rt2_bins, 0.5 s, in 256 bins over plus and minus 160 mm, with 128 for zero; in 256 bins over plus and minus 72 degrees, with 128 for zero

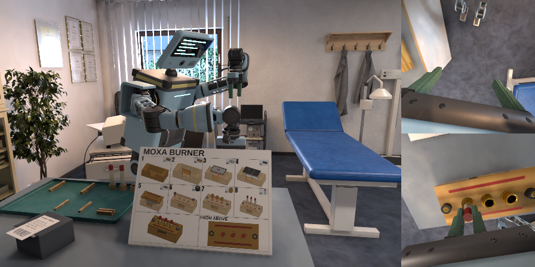R 585 -380 130, 0 -1 -100, -92 -40 1, 17. L 428 60 374, 0 0 -100, 0 100 0, 110. Base. Camera 1009 -1420 512, -46 86 -21, 88 47 -1

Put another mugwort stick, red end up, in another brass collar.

0 128 128 132 128 128 128 182 128 128 128 128 128 128 0 128 128 128
